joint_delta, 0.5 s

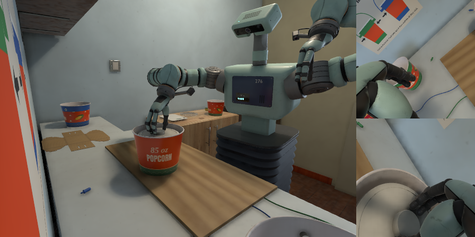R joints 85 53 -66 105 83 -87 88, 557 -97 145, 1 1 -100, 98 20 1, 42, tips 12 12 104, 18 67 106, 3 67 105. L joints 117 105 -68 140 131 -100 95, 351 256 320, 0 0 -100, -100 0 0, 81, tips 13 10 103, 18 -89 104, 3 -90 105. Torso joints 241. Camera 951 387 327, -69 -69 -23, -71 71 1

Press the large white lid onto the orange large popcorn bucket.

R520574522563565477502501t500499500i500500500m500500500 L501500500501501499502500
